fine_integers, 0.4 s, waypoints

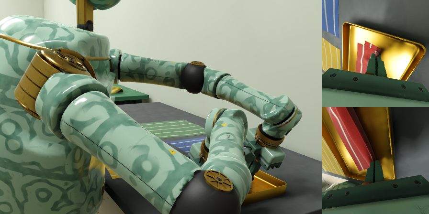R 388 -68 35, -19 39 -90, 38 -82 -44, 2. L 551 54 40, -19 40 -90, 38 -81 -44, 3. Base. Camera 244 -825 400, 7 98 -20, 100 -6 3
38763,-6776,3546,-26343,-5862,1386,151,55110,5413,3960,-26234,-5902,1339,284,0,0,0

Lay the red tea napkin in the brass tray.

38716,-6775,3546,-26341,-5870,1408,2851,55158,5401,3895,-26192,-5917,1243,3484,3,-5,1
